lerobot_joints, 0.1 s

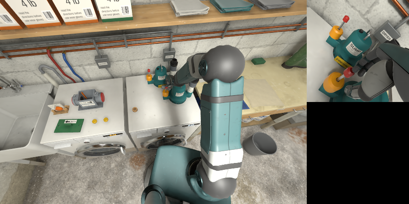R joints -22 38 111 -8 1, 583 230 185, 3 2 -100, 93 37 4, 32, tips 15 23 124, 21 69 125, 4 71 125. Torso joints 792. Base. Head 15 58. Camera 3 190 879, 51 14 -85, 26 -97 0
{"j1.pos": -22.2, "j2.pos": 37.5, "j3.pos": 111.2, "j4.pos": -7.8, "j5.pos": 0.6, "grip.pos": 33, "thumb_x.pos": 15.2, "thumb_y.pos": 23.3, "thumb_z.pos": 124.1, "index_x.pos": 21.2, "index_y.pos": 69.4, "index_z.pos": 125.2, "middle_x.pos": 4.5, "middle_y.pos": 70.6, "middle_z.pos": 125.0, "t1.pos": 791.7, "forward.pos": 0.0, "left.pos": 0.0, "turn_left.pos": 0.0, "pan.pos": 15.0, "tilt.pos": 58.0}

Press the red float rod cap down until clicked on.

{"j1.pos": -21.8, "j2.pos": 37.9, "j3.pos": 110.0, "j4.pos": -4.8, "j5.pos": 0.1, "grip.pos": 35, "thumb_x.pos": 15.1, "thumb_y.pos": 23.2, "thumb_z.pos": 124.1, "index_x.pos": 20.6, "index_y.pos": 71.4, "index_z.pos": 126.5, "middle_x.pos": 4.5, "middle_y.pos": 70.6, "middle_z.pos": 125.0, "t1.pos": 790.8, "forward.pos": 0.0, "left.pos": 0.0, "turn_left.pos": 0.0, "pan.pos": 14.9, "tilt.pos": 57.9}
